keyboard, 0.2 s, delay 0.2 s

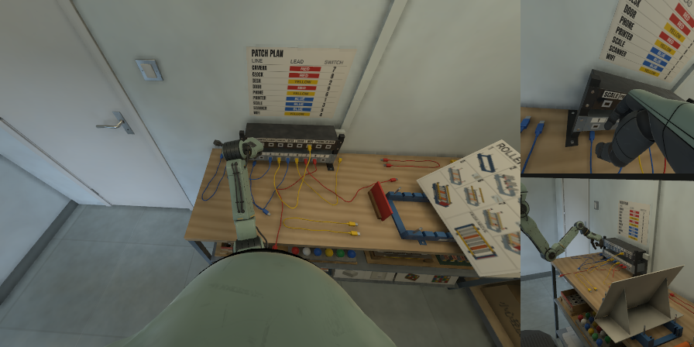R -57 633 618, -11 96 25, 58 -14 80, 16, tips 20 31 149, 20 81 150, 8 53 90, -14 48 80. Base. Head 2 51. Camera 768, 0 78 63, 100 0 0

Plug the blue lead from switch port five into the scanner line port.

> a2 f6 w3 i1 e8 j2
